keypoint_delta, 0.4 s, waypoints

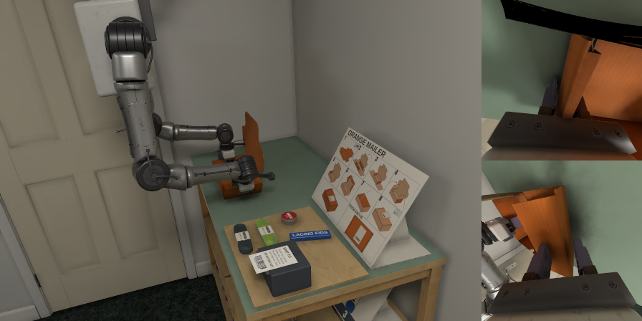R -63 657 1217, -16 72 67, 16 69 -71, 40. L -125 704 1487, 0 100 4, 22 4 -97, 19. Base. Camera 727, -4 41 91, 99 10 0

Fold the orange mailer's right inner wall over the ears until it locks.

R486472554507539471510520456 L499509501498500498498500498 B500500500
